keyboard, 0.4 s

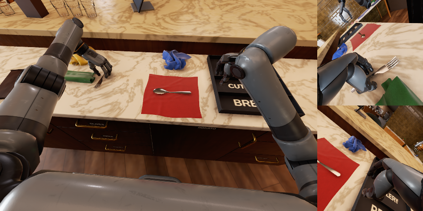R 259 368 394, 0 100 -1, 8 1 100, 41, tips 17 18 124, 26 75 124, 6 75 124, -15 75 121. L -317 494 549, -1 100 1, -98 -1 19, 31, tips 17 -23 124, 26 -70 125, 6 -71 125, -15 -70 121. Base. Head 5 56. Camera 510, 0 83 56, 100 0 0

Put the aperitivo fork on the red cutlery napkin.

R> x1 L> x16 thumb 0 -6 0 index -1 5 0 middle 0 6 0 ring 0 7 0
